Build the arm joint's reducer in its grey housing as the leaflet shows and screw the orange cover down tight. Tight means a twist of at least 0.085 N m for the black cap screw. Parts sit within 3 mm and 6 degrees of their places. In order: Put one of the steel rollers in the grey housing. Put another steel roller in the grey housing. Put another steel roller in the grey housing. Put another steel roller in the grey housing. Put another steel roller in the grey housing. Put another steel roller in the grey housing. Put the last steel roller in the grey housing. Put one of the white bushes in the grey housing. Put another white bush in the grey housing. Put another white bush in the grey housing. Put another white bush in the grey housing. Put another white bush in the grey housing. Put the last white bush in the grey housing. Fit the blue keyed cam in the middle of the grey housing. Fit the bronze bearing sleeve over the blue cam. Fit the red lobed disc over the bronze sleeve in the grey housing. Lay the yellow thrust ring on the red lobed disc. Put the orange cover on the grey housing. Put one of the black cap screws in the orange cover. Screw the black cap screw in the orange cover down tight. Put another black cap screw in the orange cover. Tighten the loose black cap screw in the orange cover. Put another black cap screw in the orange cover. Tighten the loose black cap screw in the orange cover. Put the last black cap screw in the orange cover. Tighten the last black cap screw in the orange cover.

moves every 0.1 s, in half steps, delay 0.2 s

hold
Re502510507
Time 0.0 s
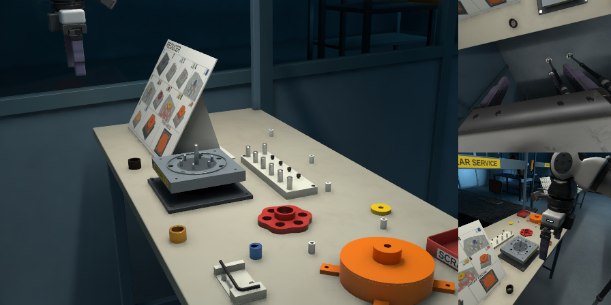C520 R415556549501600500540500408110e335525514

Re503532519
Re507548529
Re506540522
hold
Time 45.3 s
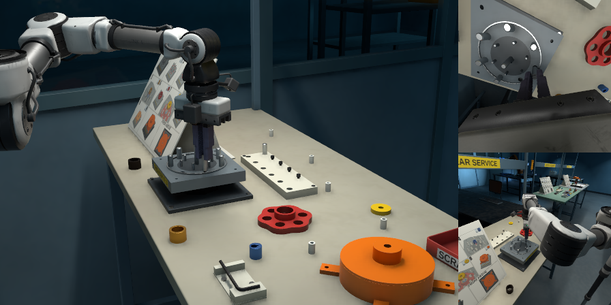C520 R484600523500600501585500447010e401539556

R500508500
R500510500
R500510500
R500510500
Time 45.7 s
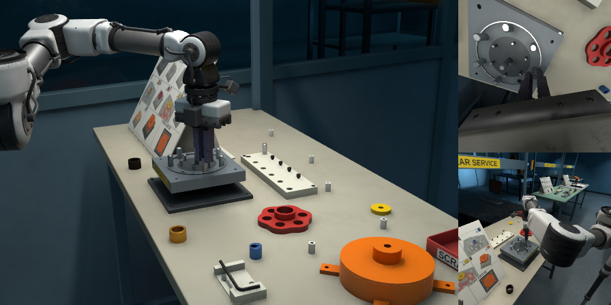C520 R484602523500600501584500447010e401540557

R500508500
R499508502
hold
hold
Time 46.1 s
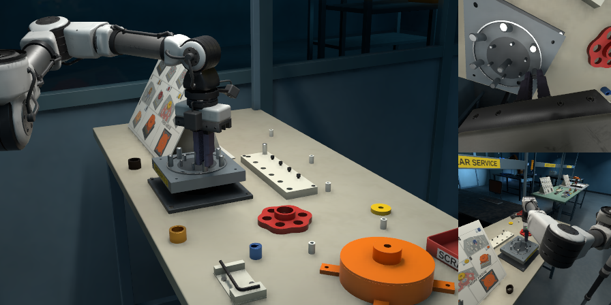C520 R484604523500600501585500447010e401541557

R500500500
hold
hold
hold
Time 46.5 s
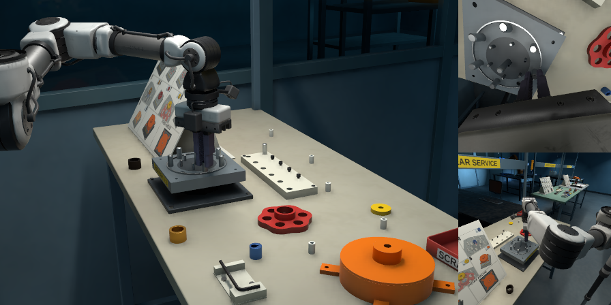C520 R484604523500600501585500447010e401541557

R500500500500500500510
R500500500500500500506
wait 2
R500496500500500500509
R499482502
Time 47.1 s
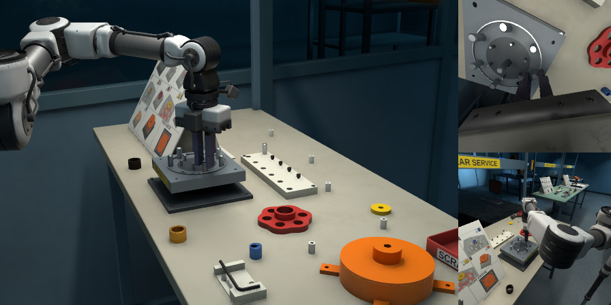C520 R484604523500600501585500447016e401541557

R504464507
R515448527
R528446549
R543466572e519490497
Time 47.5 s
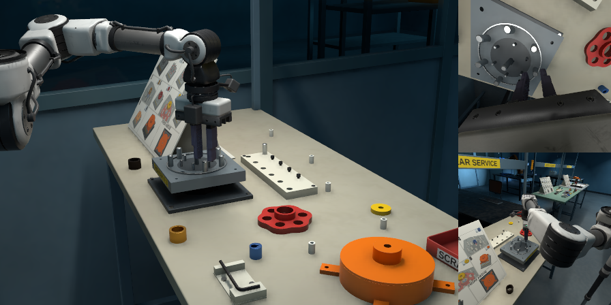C520 R485599524500600501584500447025e401540557

R551492586e529502500
R556508598e537512502
R558514601e545520502
R559516603e548522501
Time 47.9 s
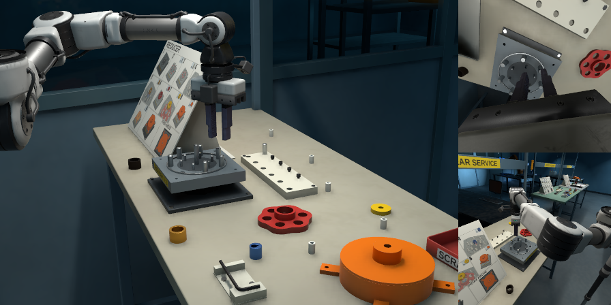C520 R494594539500600500584500447025e404538556

R559518601e552520498
R559518601e564518495
R559518601e567520491
R556516598e572522488
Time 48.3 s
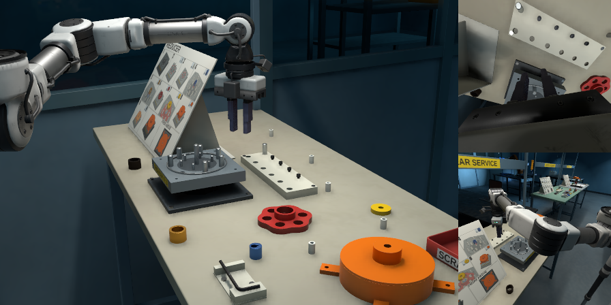C520 R505597560500600500584500447025e414542556

R552516591e573520485
R541516571502500501500e565516482
R529516552
R515510527
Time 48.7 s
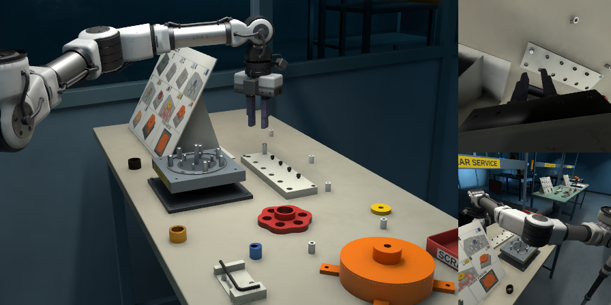C520 R516600578500600500585500447025e428546554

hold
hold
R500500500
Re501486498
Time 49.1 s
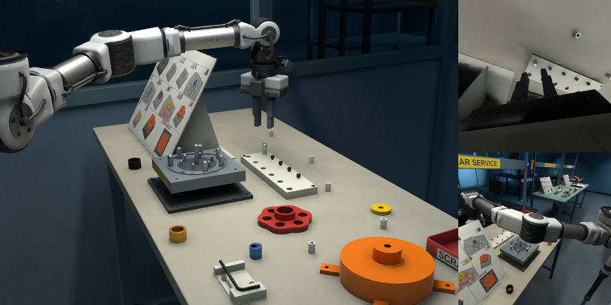C520 R519601583499600500584501446025e435548552

Re504462493
Re503450488
Re506448485
R500500500498500499500e509450482
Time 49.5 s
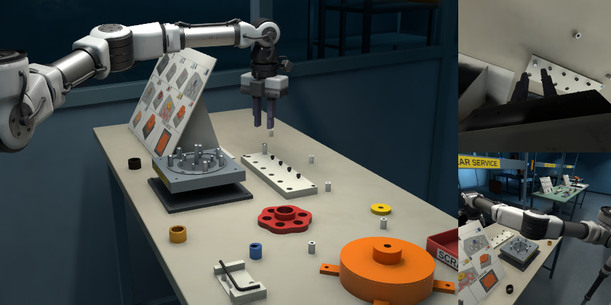C520 R519602583499600501585501447025e435545551

Re512450478
Re515452477
Re517456476
R500500500e518458474
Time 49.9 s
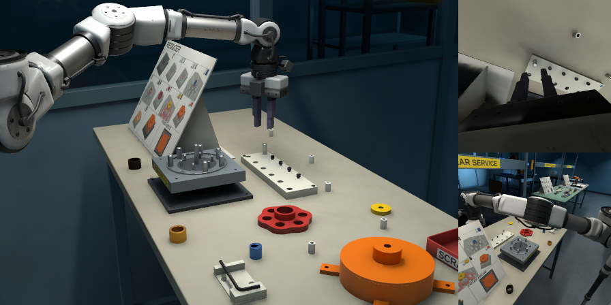C520 R519601583500600500584500446025e437535548

Re520462472
Re520466472
hold
hold
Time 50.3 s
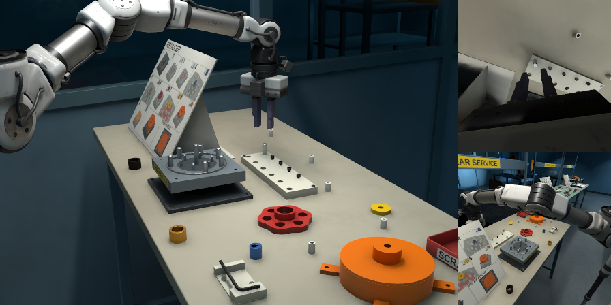C520 R519602583500600500584500446025e440527543

hold
R499516502
R500534500e496524514
R502552501e492540523
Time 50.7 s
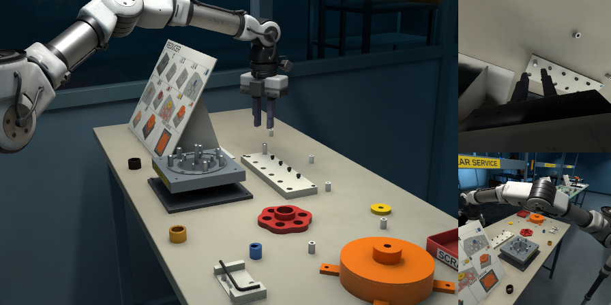C520 R519601583500600500584500446025e442524540

R502558501e491550526
R501550502e491548525
R500538500e491536518
R500518500e495518509
